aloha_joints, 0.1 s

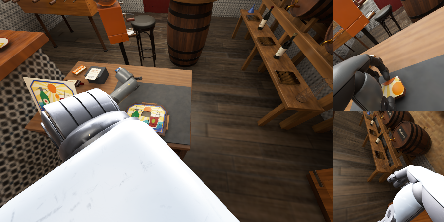R joints 71 78 -31 97 -101 92 -147, 560 -232 1346, 0 0 -100, 100 0 0, 96, tips 17 -13 122, 29 106 123, 6 107 125, -18 107 121. L joints -17 39 15 80 13 -48 53, 359 701 841, 3 3 -100, -48 -88 -4, 19, tips 17 -21 108, 26 -71 109, 6 -44 75, -13 -40 66. Torso joints 772. Base. Head 47 57. Camera 97 51 1513, 37 40 -84, 73 -68 0
[-0.305, 0.688, 0.263, 1.403, 0.220, -0.832, 0.930, 0.20, 0.017, -0.021, 0.108, 0.026, -0.071, 0.109, 0.006, -0.044, 0.075, -0.013, -0.040, 0.066, 1.231, 1.358, -0.548, 1.694, -1.767, 1.605, -2.568, 1.00, 0.017, -0.013, 0.122, 0.029, 0.106, 0.123, 0.006, 0.107, 0.125, -0.018, 0.107, 0.121, 0.772, 0.000, 0.000, 0.000, 0.824, 1.002]

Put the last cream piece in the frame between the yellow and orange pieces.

[-0.305, 0.688, 0.263, 1.404, 0.219, -0.832, 0.930, 0.05, 0.018, -0.024, 0.107, 0.026, -0.066, 0.107, 0.006, -0.044, 0.072, -0.013, -0.040, 0.063, 1.230, 1.358, -0.548, 1.694, -1.767, 1.604, -2.569, 1.00, 0.017, -0.013, 0.122, 0.029, 0.106, 0.124, 0.006, 0.107, 0.125, -0.018, 0.107, 0.121, 0.772, 0.000, 0.000, 0.000, 0.823, 1.002]
